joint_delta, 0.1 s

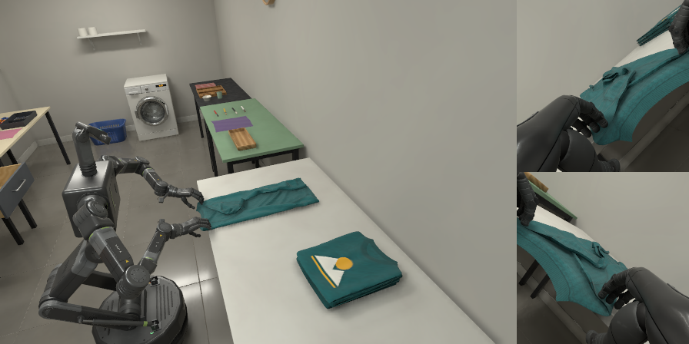R joints 43 53 -72 128 -15 -53 76, 461 -114 799, 50 18 -85, 80 29 53, 48, tips 15 16 124, 21 79 126, 4 80 126, -13 78 122, -28 80 109. L joints 45 56 -74 128 -16 -52 79, 463 125 800, 50 -18 -85, -80 29 -53, 47, tips 15 -16 124, 21 -77 125, 4 -79 125, -13 -77 122, -27 -80 109. Torso joints 224. Base. Camera 447 -1376 1817, 22 84 -50, 95 -29 -7

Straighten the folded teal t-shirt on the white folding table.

R506497500498511498495492t500503500i500494500m500494500r500495500l500496500 L506498501498509500496492t500496500i500505500m500505500r500505500l500504500 B500500500
